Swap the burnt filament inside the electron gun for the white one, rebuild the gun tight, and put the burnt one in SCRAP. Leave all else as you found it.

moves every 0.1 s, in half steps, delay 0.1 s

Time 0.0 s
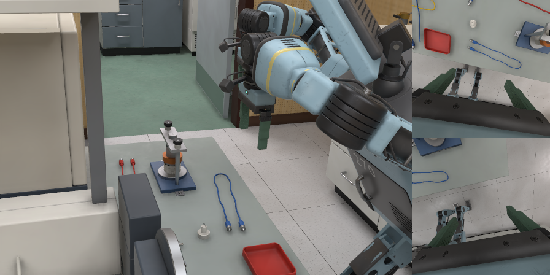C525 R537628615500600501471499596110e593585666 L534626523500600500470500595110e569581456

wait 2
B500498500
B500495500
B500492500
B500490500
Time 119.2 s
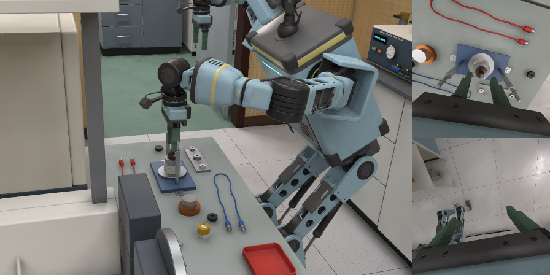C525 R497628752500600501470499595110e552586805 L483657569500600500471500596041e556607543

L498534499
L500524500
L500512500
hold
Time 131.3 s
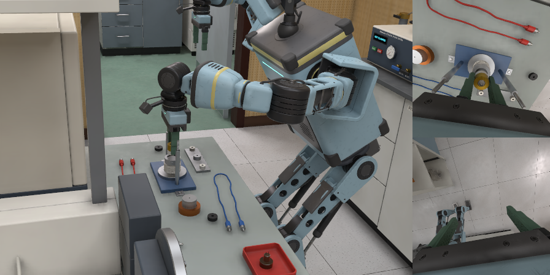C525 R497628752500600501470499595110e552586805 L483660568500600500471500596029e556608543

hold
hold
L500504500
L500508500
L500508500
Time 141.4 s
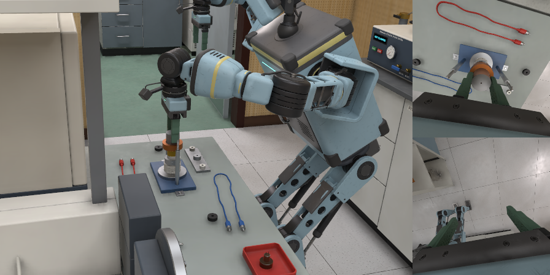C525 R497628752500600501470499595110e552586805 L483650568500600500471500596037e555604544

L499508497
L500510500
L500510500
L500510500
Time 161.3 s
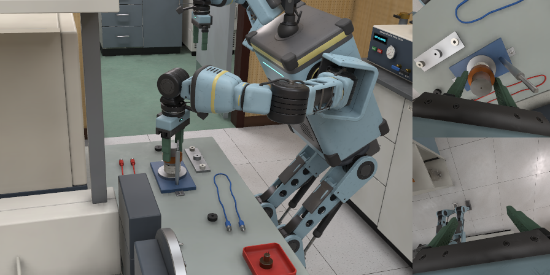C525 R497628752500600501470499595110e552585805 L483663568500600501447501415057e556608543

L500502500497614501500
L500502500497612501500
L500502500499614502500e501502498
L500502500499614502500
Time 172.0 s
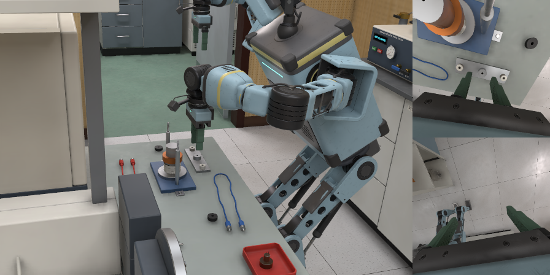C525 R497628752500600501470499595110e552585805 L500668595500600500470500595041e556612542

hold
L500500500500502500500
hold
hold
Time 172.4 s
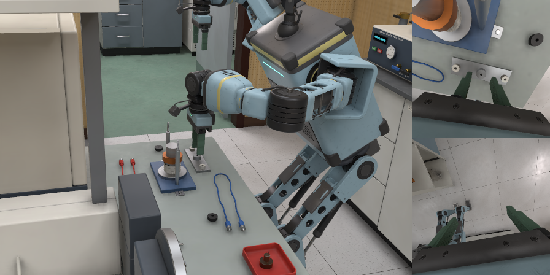C525 R497628752500600501470499595110e552585805 L501671596500600500471500596041e556613542

L498514499500500500494
L498526499
L498530499
L500526500
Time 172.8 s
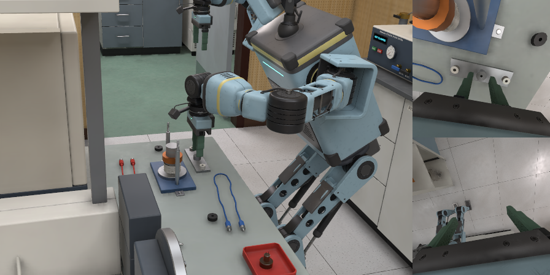C525 R497628752500600501470499595110e552585805 L501674596500600500471500596035e556614542

L500516500
L500506500
hold
L500500500500500500478
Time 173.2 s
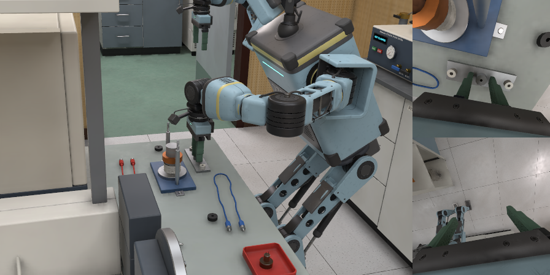C525 R497628752500600501470499595110e552585805 L501678596500600500471500596035e555616542

hold
hold
hold
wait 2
L500484500
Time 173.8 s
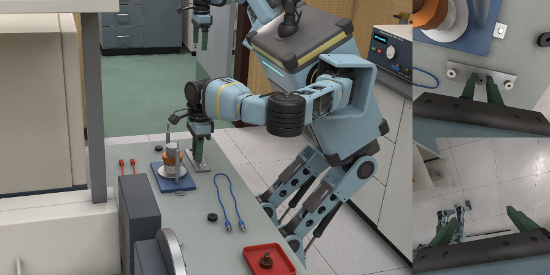C525 R497628752500600501470499595110e552585805 L501678596500600500471500596023e555616542

L500466500
L499446497
L497432494
L490420485
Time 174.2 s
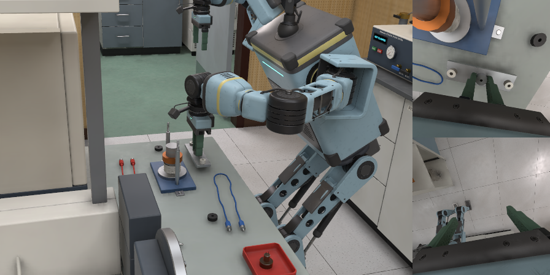C525 R497628752500600501470499595110e552585805 L501671596500600500471500596023e556613542

L485416478
L480418467e504458505
L475420460
L472428453
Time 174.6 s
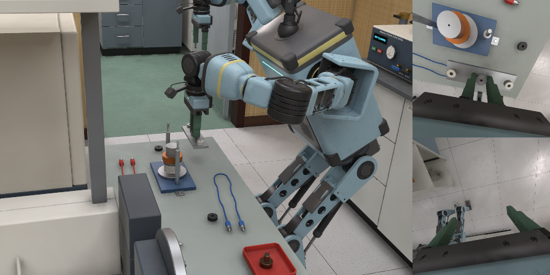C525 R497628752500600501470499595110e552585805 L497654591500600500471500596023e557606542

L467434449
L464442442
L463454441500500500500
L463472444
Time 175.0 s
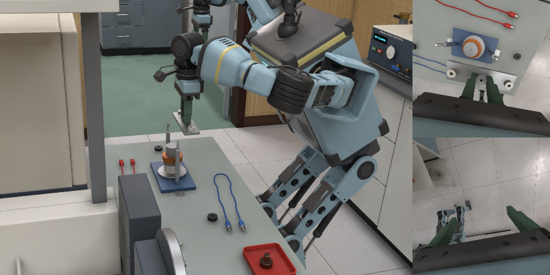C525 R497628752500600501470499595110e552585805 L490640579500600500471500596023e556600544

L470488452
L480508467
L488520481
L495514493
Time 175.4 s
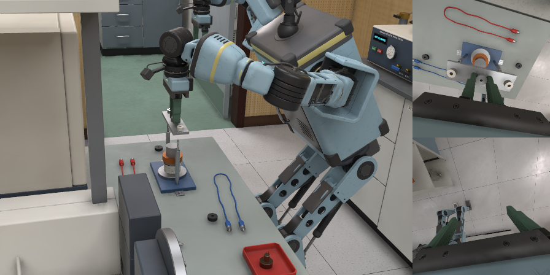C525 R497628752500600501470499595110e552585805 L484637569500600500471500596023e555600545

hold
hold
L500500500
hold
L500502500
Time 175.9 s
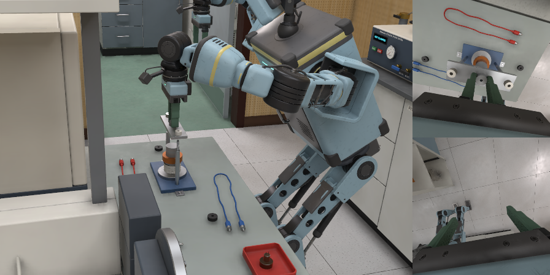C525 R497628752500600501470499595110e552585805 L483639568500600500471500596023e554601545

L500504500500498500500
L500508500
L500510500
L500510500
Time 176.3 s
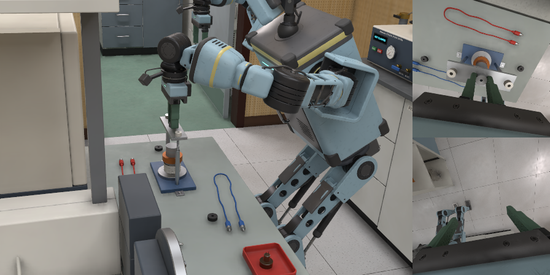C525 R497628752500600501470499595110e552585805 L483640568500600500470500595023e554601545

L500510500
L500510500
L500510500
L500510500
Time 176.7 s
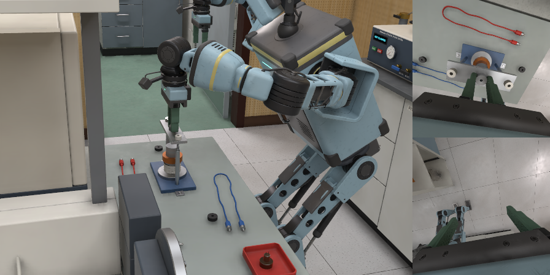C525 R497628752500600501470499595110e552585805 L483642568500600500470500595023e555603545

L500510500
L500510500
L500510500
L500510500
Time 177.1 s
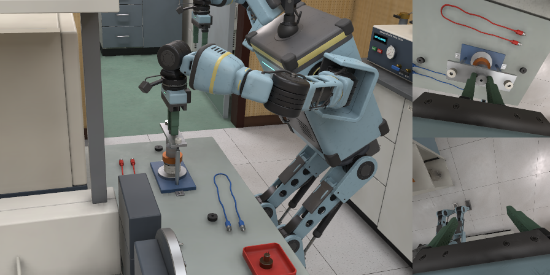C525 R497628752500600501470499595110e552585805 L483645568500600500470500595023e555604544

L500510500
L500510500
L499510502
L499510502
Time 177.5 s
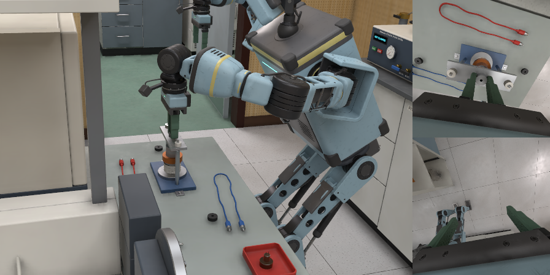C525 R497628752500600501470499595110e552585805 L483647568500600500470500595023e555605544

L500510500
L500498500
hold
hold
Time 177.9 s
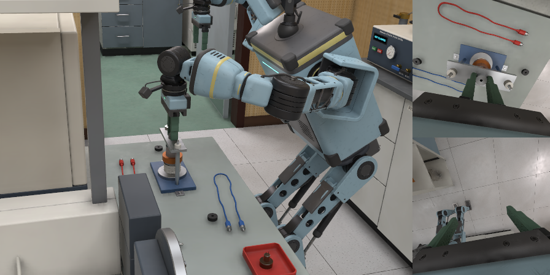C525 R497628752500600501470499595110e552585805 L483648568500600500470500595023e555605544

hold
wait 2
L500500500500500500510
hold
hold
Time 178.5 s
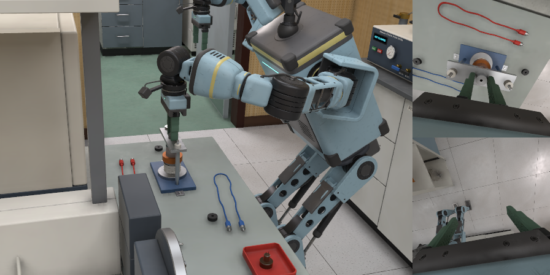C525 R497628752500600501470499595110e552585805 L483648568500600500470500595033e555605544

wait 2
L500490500
L500474500
L500458504500484500500
L498450508500460500509
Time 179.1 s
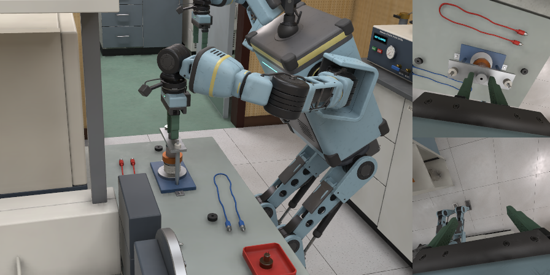C525 R497628752500600501470499595110e552585805 L483646568500600500470500595033e555604544

L492456521500438500500
L487468541500422500500
L482490559500412500500e478470529
L477512568500404500500e475468534
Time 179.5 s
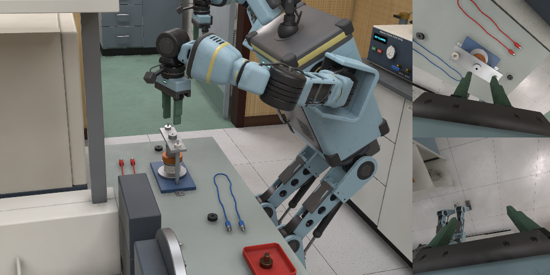C525 R497628752500600501470499595110e552585805 L481637573500600500433500574042e552600548

L476530569500398500500e471484534
L477540568500398500500
L477546563502398501500
L479552560502398501500
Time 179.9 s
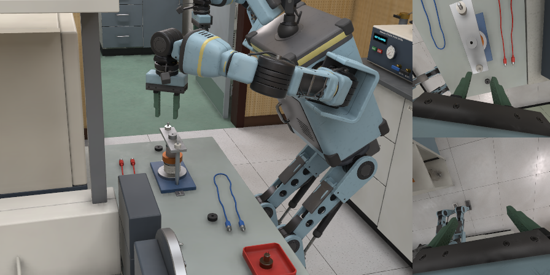C525 R497628752500600501470499595110e552585805 L476642588501600500400501510042e545596555

L480554558499398502500
L482556554500398500500
L481560552502396501500
L483564548501396503500
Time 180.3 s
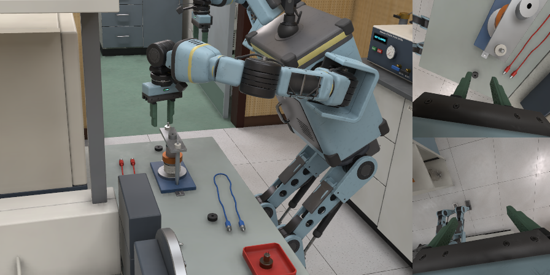C525 R497628752500600501470499595110e552585805 L472653601501600500421500438042e538599562

L486564540499402502500
L489562531500410500500
L492554521502424501500
L496540511502446501500
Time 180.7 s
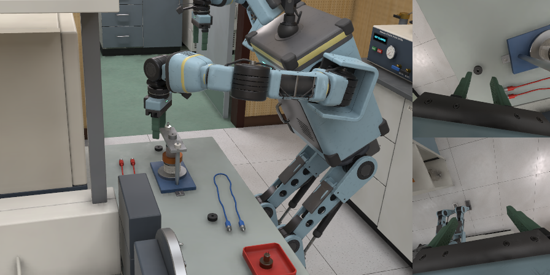C525 R497628752500600501470499595110e552585805 L469667610500600499483500401042e533605568

L498522503500468500500
L500510500
hold
L500500500500500500500
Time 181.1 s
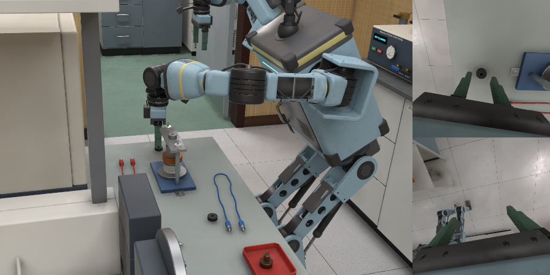C525 R497628752500600501470499595110e552585805 L469673611500600500510500400042e532607569

L500498500500500500494
L500508500500494500500
L500522500500486500500
L500530500500482500500
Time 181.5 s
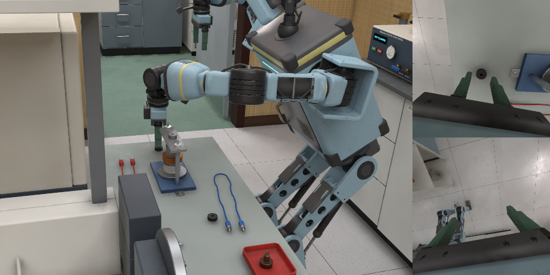C525 R497628752500600501470499595110e552585805 L469674611500600500513500401042e532608569

L500528500500482500500
L500520500500488500500
hold
hold
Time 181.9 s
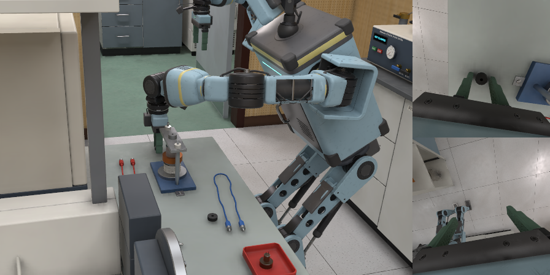C525 R497628752500600501470499595110e552585805 L469680611500600500524500403036e532610569

L500500500500500500480
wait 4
L500500500500500500490
hold
hold
L500482500500492500500
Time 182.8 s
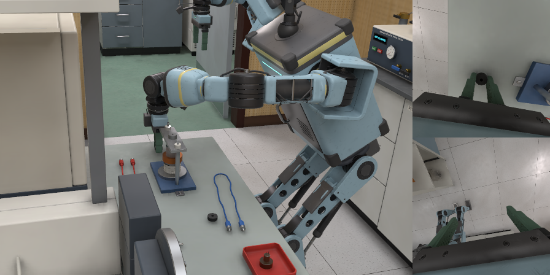C525 R497628752500600501470499595110e552585805 L469680611500600500524500403023e532610569

L501462498500482500500
L503440490500454500500
L508428479500426500500e519448488
L512420468500408500500
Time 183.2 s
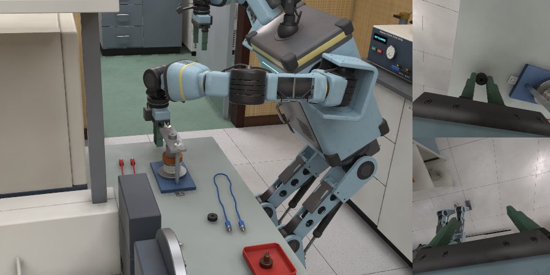C525 R497628752500600501470499595110e552585805 L469672610500600500541500409023e533606568

L516414461500396500500
L518416453500392500500
L519418448500392500500
L521422445500394500500
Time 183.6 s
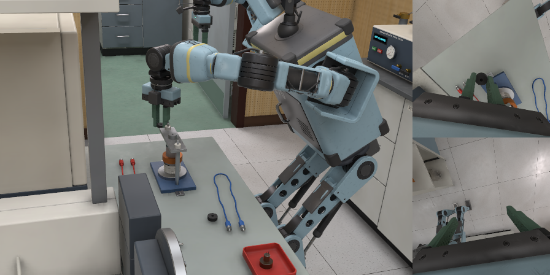C525 R497628752500600501470499595110e552585805 L472654602500600500592500460023e539595564

L523424441500394500500
L522434443500402500500e538458483
L519446448500416500500
L513470461500438500500
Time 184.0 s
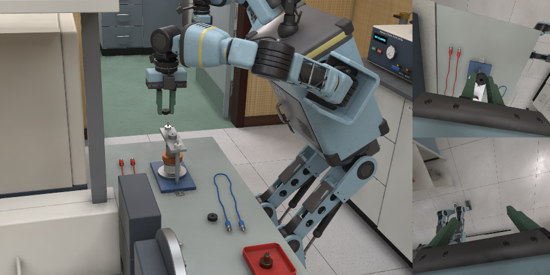C525 R497628752500600501470499595110e552585805 L476638590500600500593500536023e547585559

L509490473500458500500
L504500486500478500500
hold
hold
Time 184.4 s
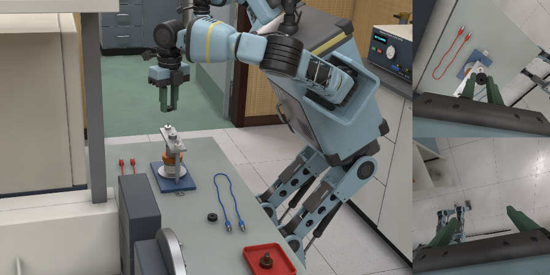C525 R497628752500600501470499595110e552585805 L479634583500600500576500565023e551583557

hold
hold
L501502498
L500506496
L500510496
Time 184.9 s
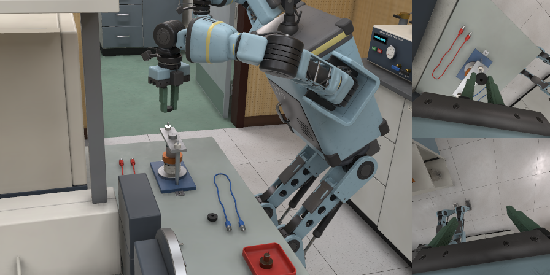C525 R497628752500600501470499595110e552585805 L479634583500600500576500565023e551583557

L501512498
L500512500
L500512500
L500512500
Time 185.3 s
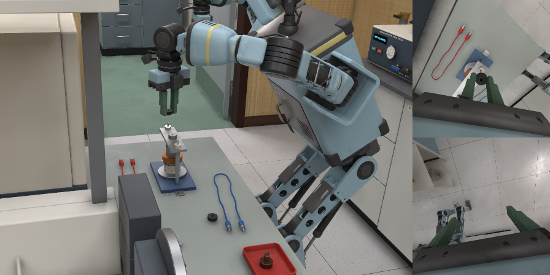C525 R497628752500600501470499595110e552585805 L479637583500600500576501565023e551584556

L500512500
L500512500
L500510500
L500510500
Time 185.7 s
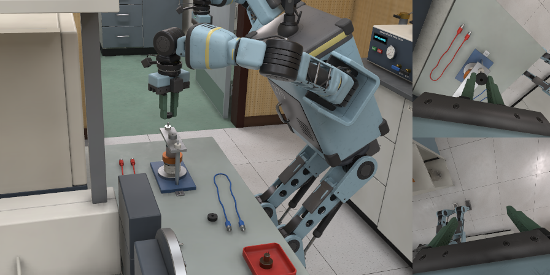C525 R497628752500600501470499595110e552585805 L479639583500600500576500565023e551585555

L500512500
L501512498
L501512498
L500510500
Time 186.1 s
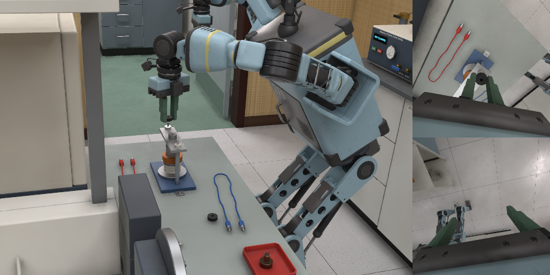C525 R497628752500600501470499595110e552585805 L479642583500600500576500565023e551586555

L499510502
L500512500
L500512500
L500512500
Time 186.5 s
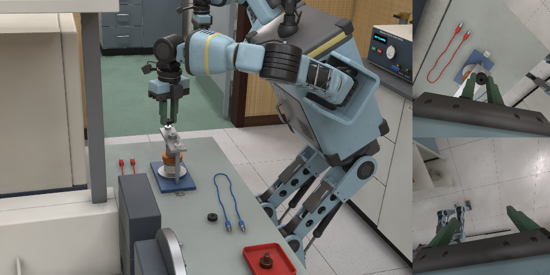C525 R497628752500600501470499595110e552585805 L479644583500600500576500565023e551587554

L500508500
L500500500
hold
hold
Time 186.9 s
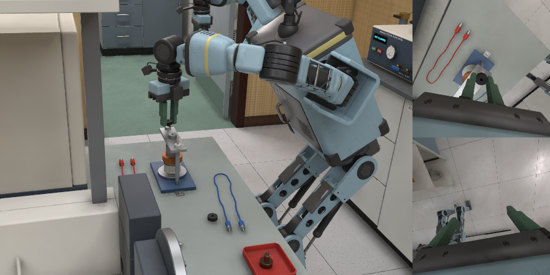C525 R497628752500600501470499595110e552585805 L479645583500600500576500565023e550587554

hold
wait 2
L500500500500548500500
L500500500500596500500
L500500500498614499500
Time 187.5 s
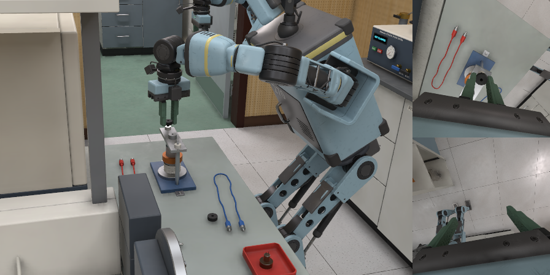C525 R497628752500600501470499595110e552585805 L479645583499600500589501545023e550588554

L500500500498614499500
L502500501500616500500e498510496
L502500501500616500500
L503500499498616499500
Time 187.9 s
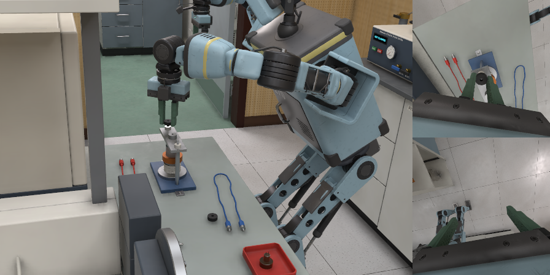C525 R497628752500600501470499595110e552585805 L478645583499600500592501462023e550591553

L503500499498616499500
L503500499498614499500
L503500499498616499500e499508497
L504500498498618499500
